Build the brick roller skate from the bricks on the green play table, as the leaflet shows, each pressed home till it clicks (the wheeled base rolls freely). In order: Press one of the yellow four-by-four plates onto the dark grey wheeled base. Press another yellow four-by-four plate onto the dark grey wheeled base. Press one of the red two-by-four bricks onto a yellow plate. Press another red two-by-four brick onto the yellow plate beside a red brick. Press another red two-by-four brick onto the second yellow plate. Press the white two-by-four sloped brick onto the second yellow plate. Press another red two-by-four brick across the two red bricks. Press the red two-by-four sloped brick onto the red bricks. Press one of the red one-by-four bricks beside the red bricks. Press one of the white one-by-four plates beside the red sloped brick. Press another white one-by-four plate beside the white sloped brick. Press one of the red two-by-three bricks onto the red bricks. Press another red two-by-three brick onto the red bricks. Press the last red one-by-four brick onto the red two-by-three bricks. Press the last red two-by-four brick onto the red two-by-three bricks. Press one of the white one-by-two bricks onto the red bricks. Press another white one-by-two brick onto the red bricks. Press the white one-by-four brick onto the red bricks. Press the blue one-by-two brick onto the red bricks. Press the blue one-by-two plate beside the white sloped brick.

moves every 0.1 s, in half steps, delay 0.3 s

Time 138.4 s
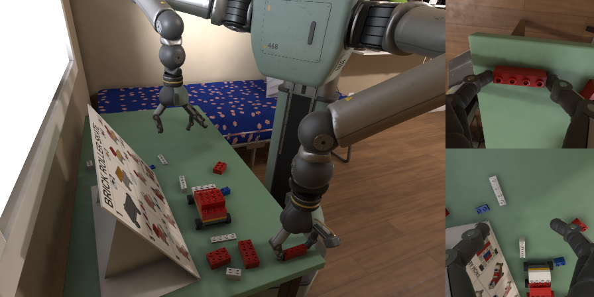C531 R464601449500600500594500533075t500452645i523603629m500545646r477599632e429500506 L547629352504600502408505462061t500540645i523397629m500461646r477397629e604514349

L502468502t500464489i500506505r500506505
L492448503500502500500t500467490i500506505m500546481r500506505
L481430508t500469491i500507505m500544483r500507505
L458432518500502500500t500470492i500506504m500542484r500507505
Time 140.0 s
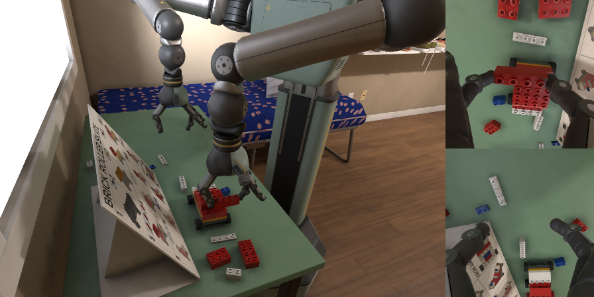C531 R464601449500600500594500533075t500452645i523603629m500545646r477599632e429500506 L504606370504600501406505467057t500539644i523416643m500464646r477418643e568504359

hold
hold
L500502500500502500500
L500506498500504500500
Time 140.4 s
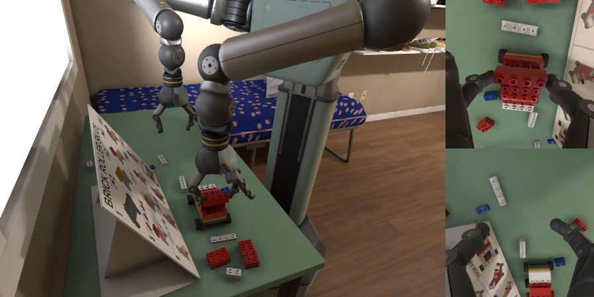C531 R464601449500600500594500533075t500452645i523603629m500545646r477599632e429500506 L500607372504600502406504467057t500539644i523416643m500464646r477422645e564505361

L500512498
L500516500
L502520504
L502520504
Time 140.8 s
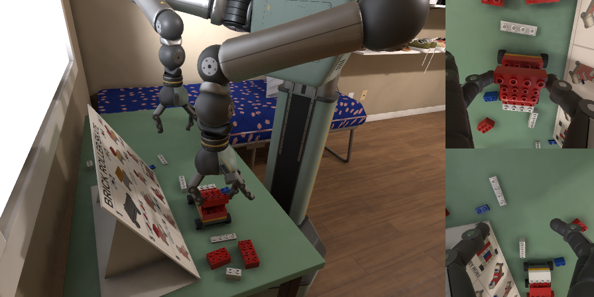C531 R464601449500600500594500533075t500452645i523603629m500545646r477599632e429500506 L500608372504600501405504469057t500539644i523416643m500464646r477422645e563506361

L502510502
hold
hold
L502500502
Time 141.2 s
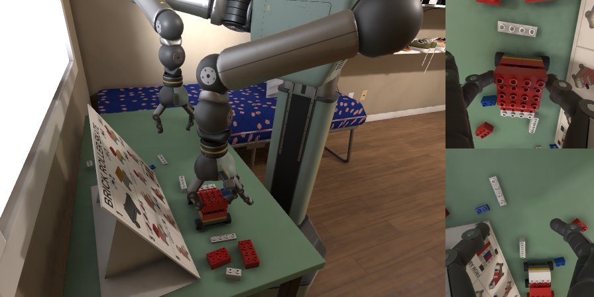C531 R464601449500600500594500533075t500452645i523603629m500545646r477599632e429500506 L499612372504600502405504469057t500539644i523416643m500464646r477422645e562508362

hold
L502504502
L502506502
hold
hold
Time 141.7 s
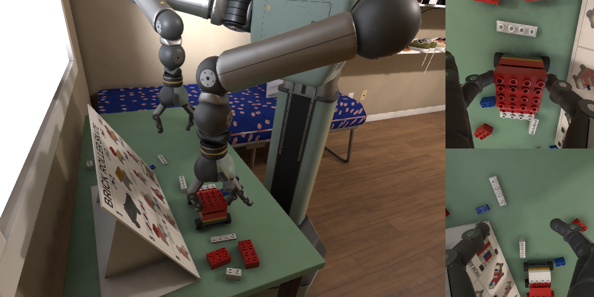C531 R464601449500600500594500533075t500452645i523603629m500545646r477599632e429500506 L499613372504600501405504469057t500539644i523416643m500464646r477422645e562509362

hold
L504508500
L504512500
L504512500
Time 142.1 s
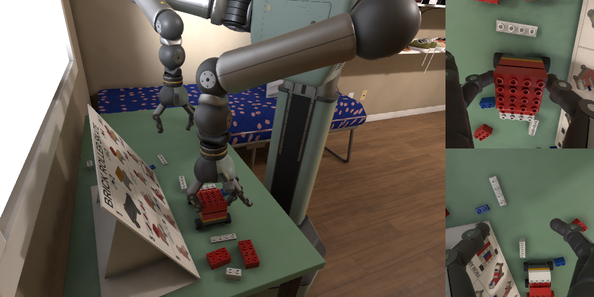C531 R464601449500600500594500533075t500452645i523603629m500545646r477599632e429500506 L499614372504600501405504469057t500539644i523416643m500464646r477422645e562509362

hold
hold
hold
L502502500t500486498i500497499m500521496
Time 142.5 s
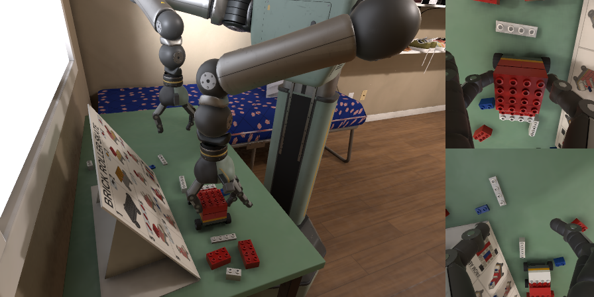C531 R464601449500600500594500533075t500452645i523603629m500545646r477599632e429500506 L499615372504600501405504469057t500539644i523416643m500464646r477422645e562510362

L500500500t500499500i500499500m500501500
L500500500500502500500t500501500m500500501
Li500502501m500501500
Lt500501500m500501500
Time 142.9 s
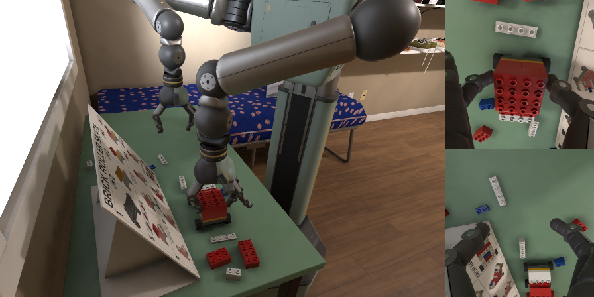C531 R464601449500600500594500533075t500452645i523603629m500545646r477599632e429500506 L499615372504600501405504469057t500539644i523416643m500464646r477422645e562510362

L502496502t500502500i500501501m500501500r500498499
L502486502t500506500i500495497m500496500r500494497
L502474500t500509500i500488492m500492500r500487493
L504466500t500507500i500487491r500486492
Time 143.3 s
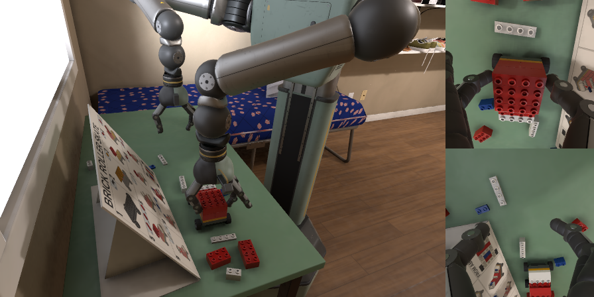C531 R464601449500600500594500533075t500452645i523603629m500545646r477599632e429500506 L499615372504600501405504470061t500540644i523417643m500461646r477422645e562510362

L504464500t500503500i500489491m500496500r500487492
L502476502m500499500r500489493
L502490502i500496497r500491493
Li500497497r500494495
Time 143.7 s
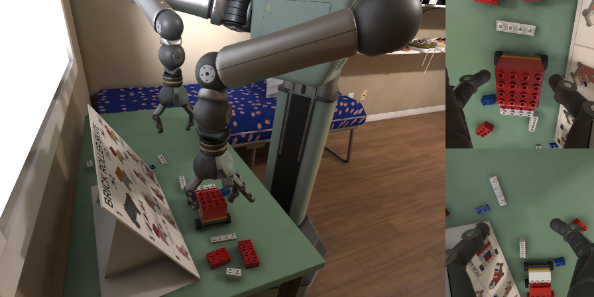C531 R464601449500600500594500533075t500452645i523603629m500545646r477599632e429500506 L499610372504600501405504470074t500547644i523407637m500455647r477411639e563507362

hold
Li500496497
Lt500504502i500495496m500496501
Lt500514503m500487502
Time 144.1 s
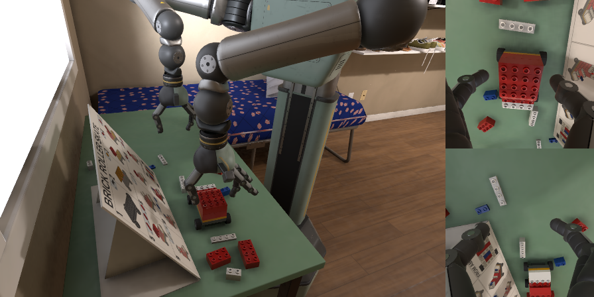C531 R464601449500600500594500533075t500452645i523603629m500545646r477599632e429500506 L499607372504600501405504470075t500547644i523404635m500454647r477399631e563505362

Lt500522502i500496496m500478501
Lt500520500i500496497m500478499
Lt500517498m500485498
hold
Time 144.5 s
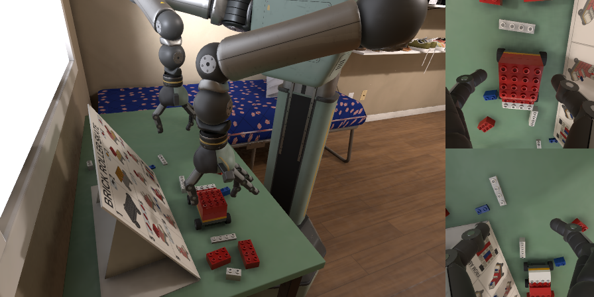C531 R464601449500600500594500533075t500452645i523603629m500545646r477599632e429500506 L499607372504600501405504470085t500552646i523401632m500449648r477398630e563505362

hold
Lt500502499
L504500498t500499500m500501500e498494502
L514508484t500495500m500505500
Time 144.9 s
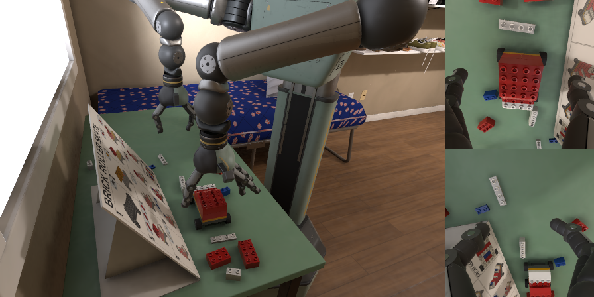C531 R464601449500600500594500533075t500452645i523603629m500545646r477599632e429500506 L499607372504600501405504470126t500574646i523398630m500427647r477398630e563505362

L525518471500502502500t500492500m500508500
L536536462500504502500t500490499m500510499
L538552460500506502500t500490499m500510499
L527556471500504502500t500492499m500510499
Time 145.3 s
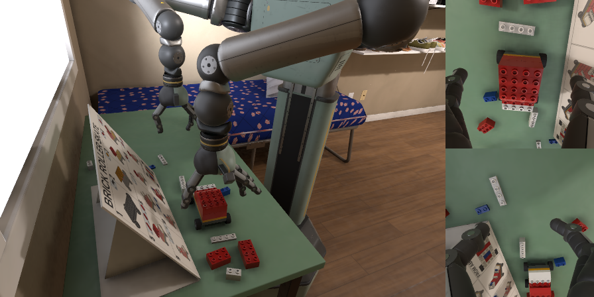C531 R464601449500600500594500533075t500452645i523603629m500545646r477599632e429500506 L500608371504600501405504470126t500573646i523397629m500428647r477398630e564505361

L513552487498504502500t500493500m500510500
L506530497t500494500m500511501
L502510502t500494500m500511501
Lt500493500m500512496
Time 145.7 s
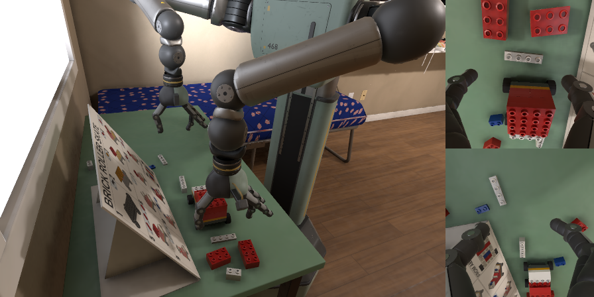C531 R464601449500600500594500533075t500452645i523603629m500545646r477599632e429500506 L506618363503600501404503473102t500562645i523397629m500442646r477398630e569510358

L502498502t500492499m500511491
Lt500491500m500509490
Lt500491497
Lt500491494m500503494
